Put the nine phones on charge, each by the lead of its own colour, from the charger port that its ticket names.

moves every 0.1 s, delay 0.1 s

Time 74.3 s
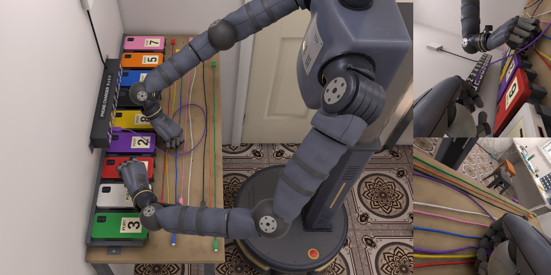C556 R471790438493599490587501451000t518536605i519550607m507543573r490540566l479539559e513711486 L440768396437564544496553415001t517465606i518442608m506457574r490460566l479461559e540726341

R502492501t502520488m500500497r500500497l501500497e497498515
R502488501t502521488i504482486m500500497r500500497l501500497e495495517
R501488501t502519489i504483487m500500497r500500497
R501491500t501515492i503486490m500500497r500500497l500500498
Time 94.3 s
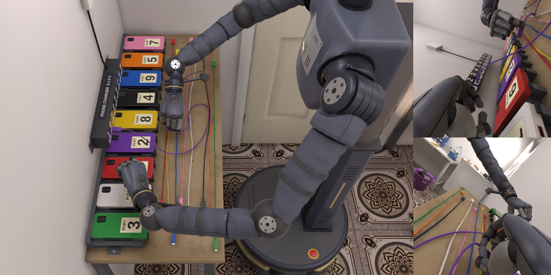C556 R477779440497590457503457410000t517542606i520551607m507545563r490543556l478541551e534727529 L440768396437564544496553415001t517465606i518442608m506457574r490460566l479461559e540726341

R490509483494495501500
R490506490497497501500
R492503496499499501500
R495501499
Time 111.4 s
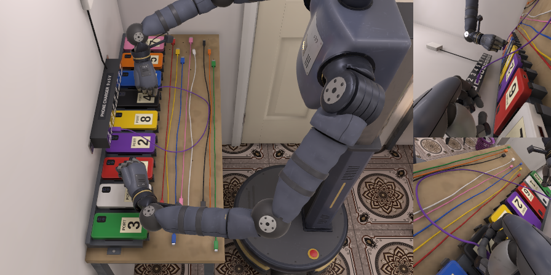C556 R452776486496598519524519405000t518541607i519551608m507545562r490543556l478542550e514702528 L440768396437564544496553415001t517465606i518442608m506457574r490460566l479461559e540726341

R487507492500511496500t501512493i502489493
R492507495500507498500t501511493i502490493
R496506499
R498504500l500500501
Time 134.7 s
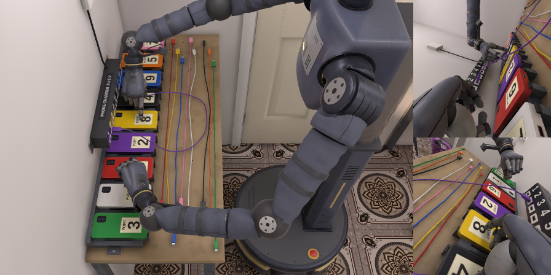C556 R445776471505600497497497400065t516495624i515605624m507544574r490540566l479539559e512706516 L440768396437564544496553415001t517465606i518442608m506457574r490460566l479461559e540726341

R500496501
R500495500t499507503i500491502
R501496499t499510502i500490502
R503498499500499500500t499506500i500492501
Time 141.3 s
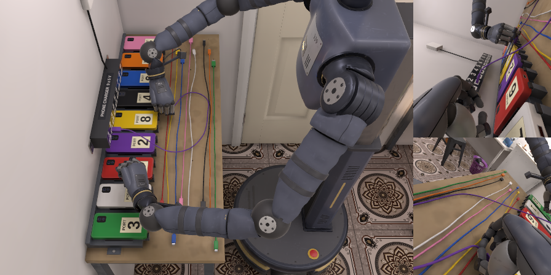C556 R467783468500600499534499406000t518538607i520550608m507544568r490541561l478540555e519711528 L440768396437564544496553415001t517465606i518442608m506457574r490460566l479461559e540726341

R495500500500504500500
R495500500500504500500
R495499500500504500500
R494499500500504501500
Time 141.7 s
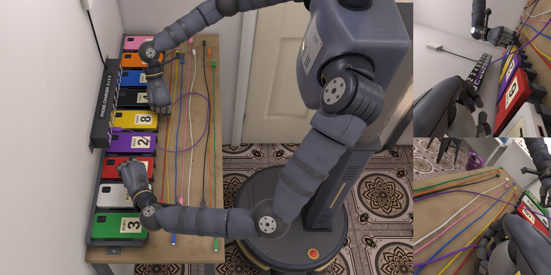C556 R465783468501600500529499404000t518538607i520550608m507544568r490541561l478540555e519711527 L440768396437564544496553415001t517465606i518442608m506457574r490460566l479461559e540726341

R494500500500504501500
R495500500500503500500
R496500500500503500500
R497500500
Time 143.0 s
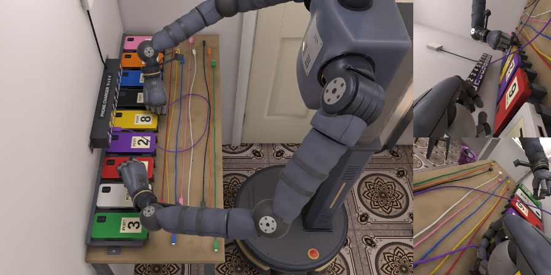C556 R462783468500600500521500402000t518538607i520550608m507544568r490541561l478540555e518711527 L440768396437564544496553415001t517465606i518442608m506457574r490460566l479461559e540726341

R501504503501501499500
R500504504
R500502505
R500501506
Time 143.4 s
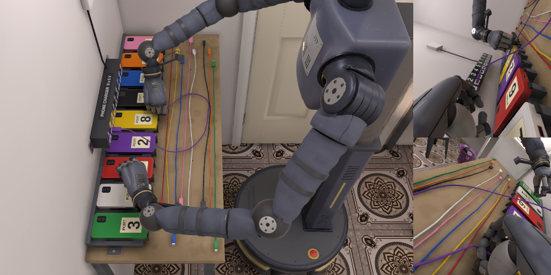C556 R462784469500600501519501402000t518538606i520550607m507544568r490541561l478540555e519711527 L440768396437564544496553415001t517465606i518442608m506457574r490460566l479461559e540726341

R500501506
R500500506
R499500507
R499500506
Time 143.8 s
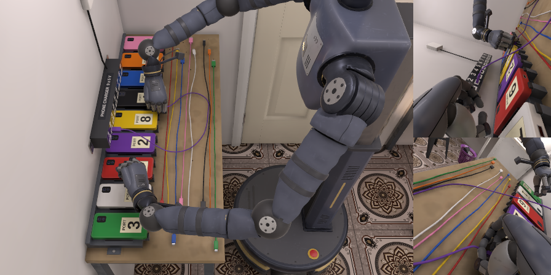C556 R462784472500600501520501402000t517538607i519551609m507544568r490541561l478540555e519711528 L440768396437564544496553415001t517465606i518442608m506457574r490460566l479461559e540726341

R499500505
hold
R499500503
hold
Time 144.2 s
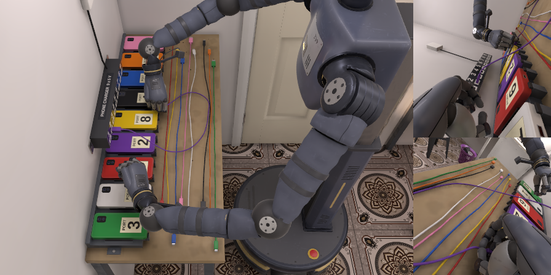C556 R462784473500600501520501402000t517538607i519551609m507544568r490541561l478540555e520711529 L440768396437564544496553415001t517465606i518442608m506457574r490460566l479461559e540726341

hold
hold
R501500501l501500499
R503499502t501505498i501494496m500500499r500501499
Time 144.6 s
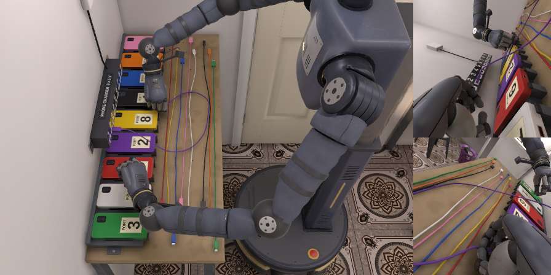C556 R462784473500600501519501402000t517538607i519551609m507544568r490541561l478540555e520711529 L440768396437564544496553415001t517465606i518442608m506457574r490460566l479461559e540726341

R507498504i501494497
R510498504t501504499i501495497
R512498505e507497514
R512497504499500500500e507497514
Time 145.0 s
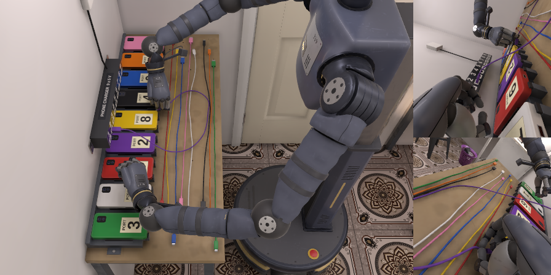C556 R465784475500600501520500402000t517537607i519551609m507544568r490542560l479540554e522711533 L440768396437564544496553415001t517465606i518442608m506457574r490460566l479461559e540726341

R511496500497502500500e509500514
R512496495494504499500e511504512
R512495487490506498500e513507510
R511495481487508498500
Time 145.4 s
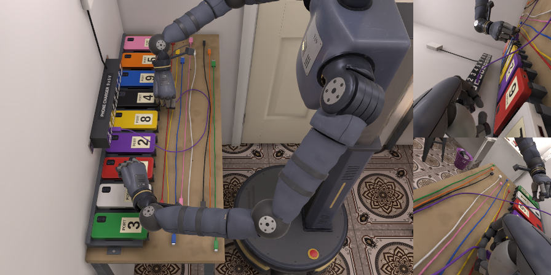C556 R470782474501600494515494401000t517538607i519551609m507544568r490542560l479540554e525711539 L440768396437564544496553415001t517465606i518442608m506457574r490460566l479461559e540726341

R509496476486508499500
R506497474486507500500
R503499472486506500500
R501501470487505501500
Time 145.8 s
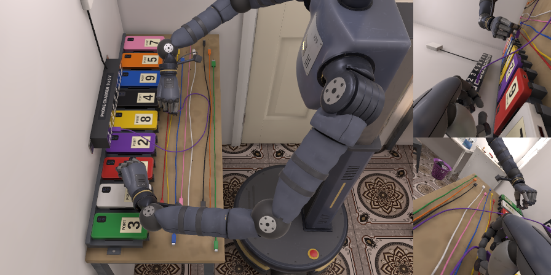C556 R474780462500596473504473404000t517538607i519551609m507544568r490542560l479540554e531717540 L440768396437564544496553415001t517465606i518442608m506457574r490460566l479461559e540726341

R500502469487505502500
R501501469487505502500
R501501469487504501500e506516483
R500502470488504501500
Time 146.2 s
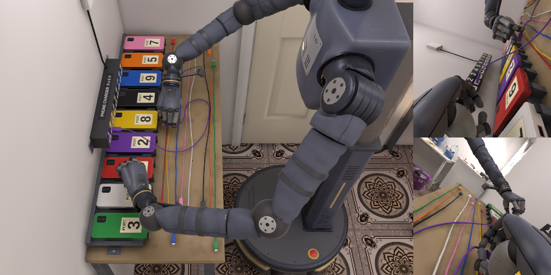C556 R474781448496589455498455411000t517538607i519551609m507544568r490542560l479540554e535725534 L440768396437564544496553415001t517465606i518442608m506457574r490460566l479461559e540726341

R499503473490504501500
R499504477492503501500
R498503481493502501500
R497503485495501501500
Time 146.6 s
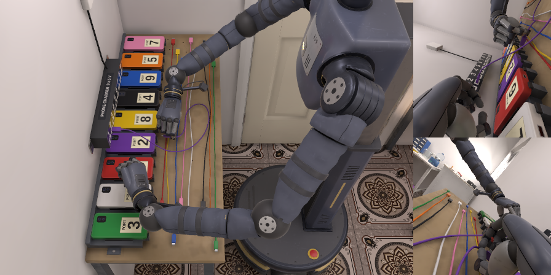C556 R473782436492582443494442418000t517538607i519551609m507544568r490542560l479540554e537731525 L440768396437564544496553415001t517465606i518442608m506457574r490460566l479461559e540726341

R498503490497500500500
R498502493498500500500
hold
hold
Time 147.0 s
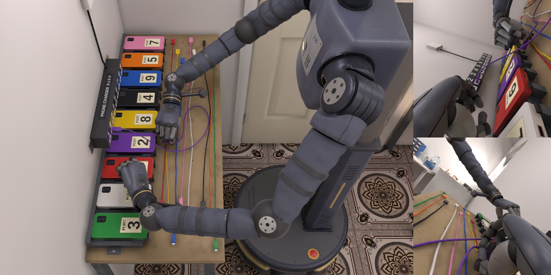C556 R472783431492579439494439421000t517538607i519551609m507544568r490542560l479540554e537733519 L440768396437564544496553415001t517465606i518442608m506457574r490460566l479461559e540726341

hold
hold
hold
R501499504502500500500
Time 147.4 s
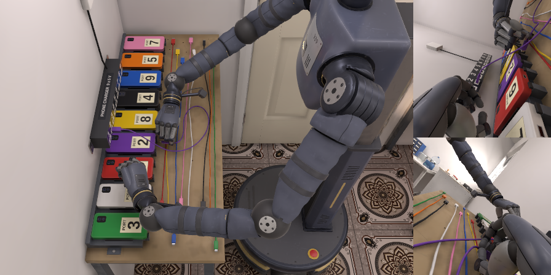C556 R472783432492579439494439421000t517538607i519551609m507544568r490542560l479540554e537733519 L440768396437564544496553415001t517465606i518442608m506457574r490460566l479461559e540726341

R502497508505500500500
R503494513510498500500
R504492519513497500500e490480527
R503491524514497501500
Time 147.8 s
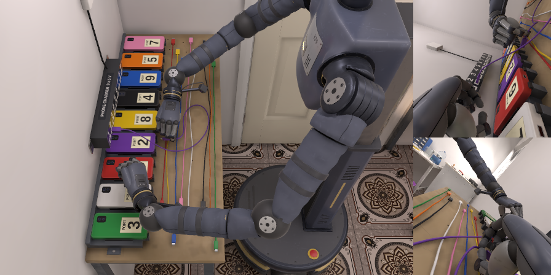C556 R473781436493585448496448415000t517538607i519551609m507544568r490542560l479540554e536731524 L440768396437564544496553415001t517465606i518442608m506457574r490460566l479461559e540726341

R501492528514497501500
R498493532513497501500
R496495536512496501500
R495496537511496501500
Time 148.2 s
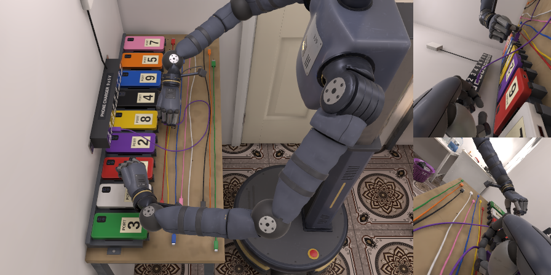C556 R473778450493594466500466406000t517538607i519551609m507544568r490542560l479540554e532721536 L440768396437564544496553415001t517465606i518442608m506457574r490460566l479461559e540726341

R495495538511496502500e496480517
R495496538511496502500e497480516
R494496538510496502500e498483514
R493497536510496502500
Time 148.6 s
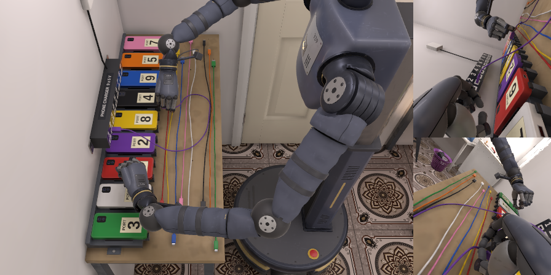C556 R471777468492598482507482402000t517538607i519551609m507544568r490542560l479540554e531713543 L440768396437564544496553415001t517465606i518442608m506457574r490460566l479461559e540726341

R491497534509496502500
R487499528507497501500
R483501524505499501500
R481502520503499502500
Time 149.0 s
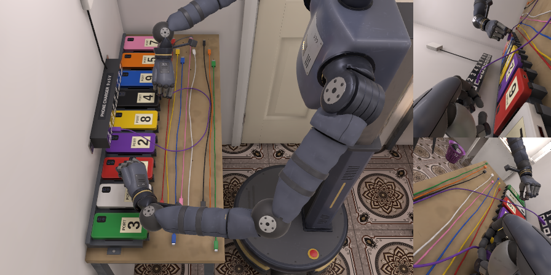C556 R466776482490599493512494401000t517538607i519551609m507544568r490542560l479540554e530708547 L440768396437564544496553415001t517465606i518442608m506457574r490460566l479461559e540726341

R481502519503499502500
R481502518503499502500
R483502517
R487501513502499501500
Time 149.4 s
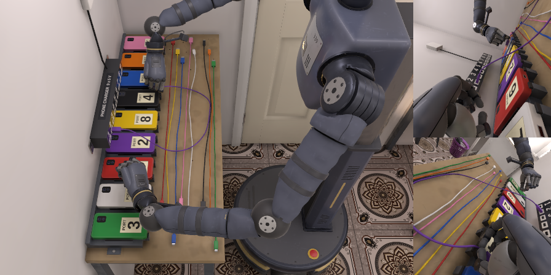C556 R457777491487599497514498401000t517538607i519551609m507544568r490542560l479540554e527707544 L440768396437564544496553415001t517465606i518442608m506457574r490460566l479461559e540726341

R491500508
R496500504
hold
hold
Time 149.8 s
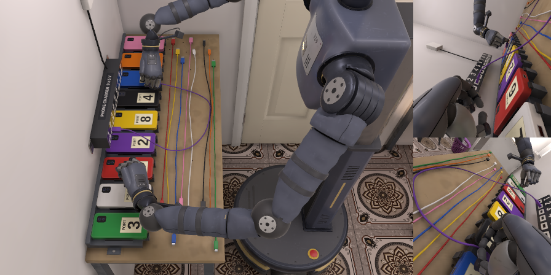C556 R454777494487599498514500401000t517538607i519551609m507544568r490542560l479540554e524707541 L440768396437564544496553415001t517465606i518442608m506457574r490460566l479461559e540726341

hold
R500502500
R500504500500502500500t501505498i501494496
R500506499500503500500m500500499r500500499l500500499
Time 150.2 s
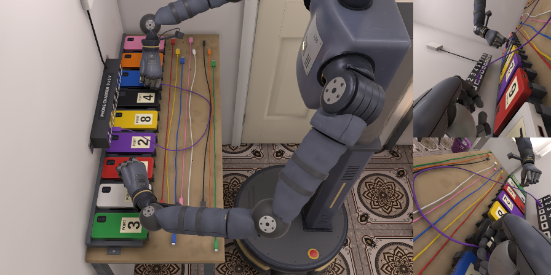C556 R454778494487599498514500401000t517538607i519551609m507544568r490542560l479540554e524707541 L440768396437564544496553415001t517465606i518442608m506457574r490460566l479461559e540726341

R500506500500503499500
R500505500500503499500m500500498r500500498
R500504500l500501499
R500502501500501500500
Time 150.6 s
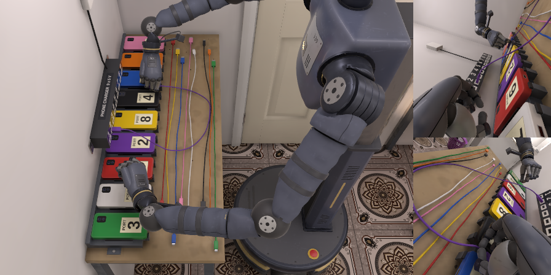C556 R454780494488599499509500400000t517538607i519551609m507544566r490542559l479540553e525708541 L440768396437564544496553415001t517465606i518442608m506457574r490460566l479461559e540726341

R500500503500502500500
R500500506500502500500
R500500507500502500500
R500500507500503499500
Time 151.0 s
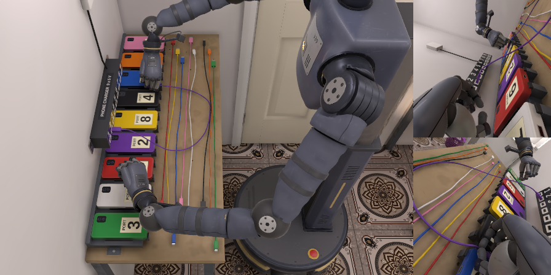C556 R454781495488599499507500400000t517538607i519551609m507544565r490542558l478541553e525708541 L440768396437564544496553415001t517465606i518442608m506457574r490460566l479461559e540726341

R500500507500503499500
R500501508500503499500e501496505
R500501510501503500500t501506497i502492495
R500502513501503499500i502492495m500501499r499501499l500500499
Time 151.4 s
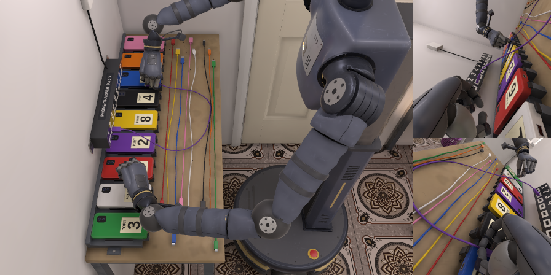C556 R454780497489599499503499400000t517539607i519553609m507544565r490542558l478541553e526707543 L440769396437564544496553416001t517465606i518442608m506457574r490460566l479461559e540726341

R501502516500503498500r499501500l501500500 L500499502
R502504519501504497500i500489493m499500500 L500499503
R503505522501504497500t500502499i498487492
R504505523501503497500i496484490 L501499504
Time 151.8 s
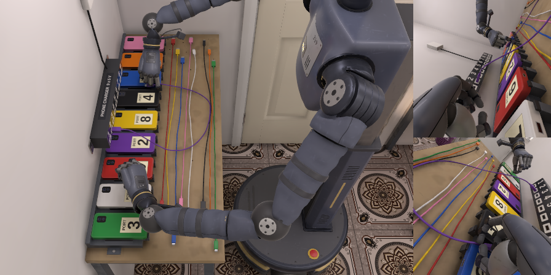C556 R453780499492600499497499400000t518544604i526559613m506545565r490543558l479541553e526707543 L440769395437564544496554416001t517465606i518442608m506457574r490460566l479461559e540726340

R502506522501502498500t500502499i497481489r500500499l500500499 L500499504
Rt500502499i504478488m501500499
R497506519502501499500i504476487r500500498
R499507518i503476486m500501498
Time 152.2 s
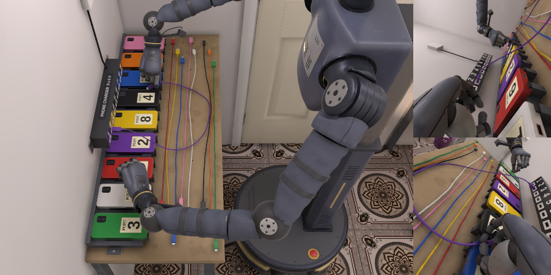C556 R455780500494600498496498400000t518546603i518564614m506544565r490542557l478541552e526707544 L440768395437564544496554416001t517465606i518442608m506457574r490460566l479461559e540726341

Rr500501499
Rl500501499
R498506516 L499500503
R498506514
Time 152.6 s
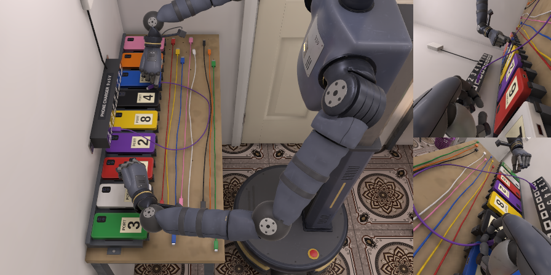C556 R455780500495600499496498400000t518546603i517564614m506545563r490543556l478542551e526707544 L440768395437564544496554416001t517465606i518442608m506457574r490460566l479461559e540726341

R498506511
R498505507i504477487
R498504505 L500500502
R498503504
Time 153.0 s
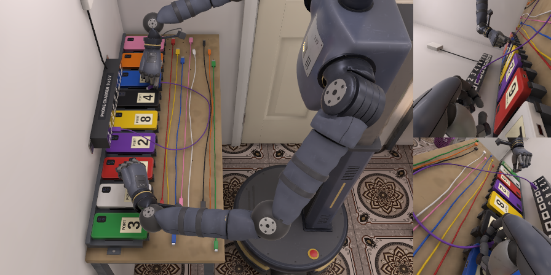C556 R455780499495600499496499400000t518546603i518559612m506545563r490543556l478542551e526707543 L440769396437564544496553416001t517465606i518442608m506457574r490460566l479461559e540726341

R499500504i503483490 L500499502
R500498503i503484490
R500497503t501502499
R499496503
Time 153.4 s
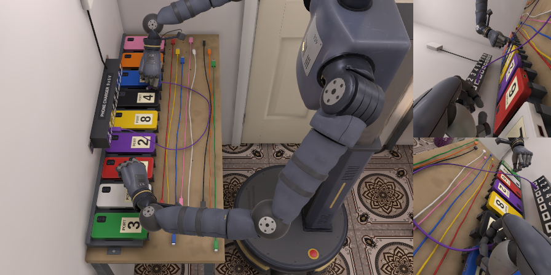C556 R455780498495600500495500400000t518544604i518555611m506545563r490543556l478542551e526707543 L440769396437564544496553416001t517465606i518442608m506457574r490460566l479461559e540726341

R500497503
hold
hold
hold
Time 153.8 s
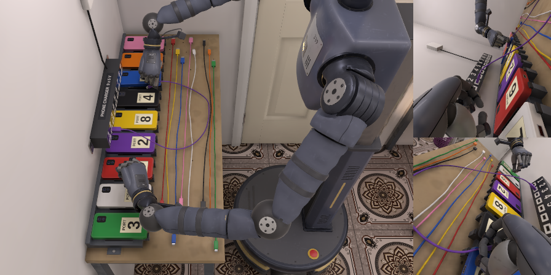C556 R455779497495600500495500400000t518544604i519552610m506545563r490543556l478542551e526707543 L440768396437564544496553416001t517465606i518442608m506457574r490460566l479461559e540726341

R499501503
R499502503
R499503503
R499504502
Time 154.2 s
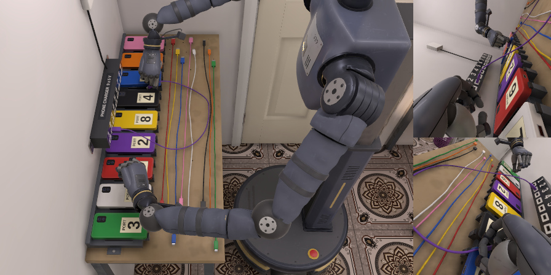C556 R455779497495600500495500400000t518543604i519552609m506545563r490543556l478542551e526707543 L440768396437564544496553416001t517465606i518442608m506457574r490460566l479461559e540726341

R499505501
R499505501i502489493
R500505500
R500505498
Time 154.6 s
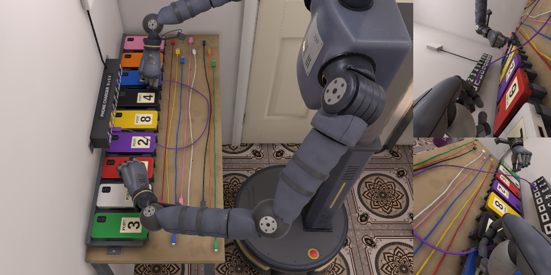C556 R455779497495600500495500400000t519542604i520551608m506545563r490543556l478542551e526707543 L440768396437564544496553415001t517465606i518442608m506457574r490460566l479461559e540726341

R500505497
R500504497
hold
hold
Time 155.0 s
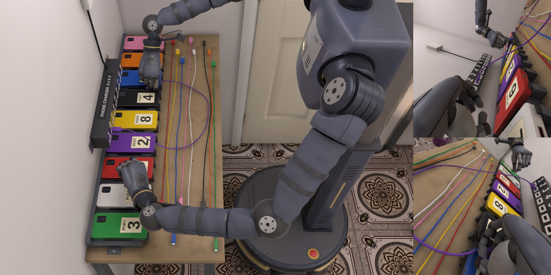C556 R454780496495600500495500400000t518541604i520550608m506545563r490543556l478542551e526707542 L440768396437564544496553415001t517465606i518442608m506457574r490460566l479461559e540726341

R500501498
R501499498
R501496496
R501493495
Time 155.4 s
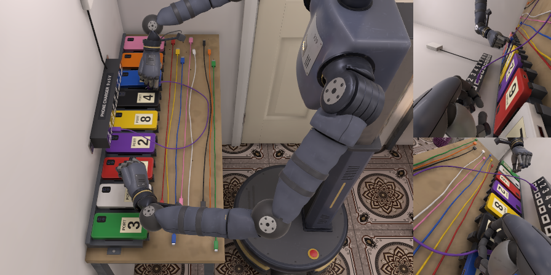C556 R455779495495600500495500400000t518541605i520550608m506545563r490543556l478542551e526707543 L440768396437564544496553415001t517465606i518442608m506457574r490460566l479461559e540726341

R501492491
R502493488
R502494488
R502495491t500505499i500495496m500500499r500501498l500500499
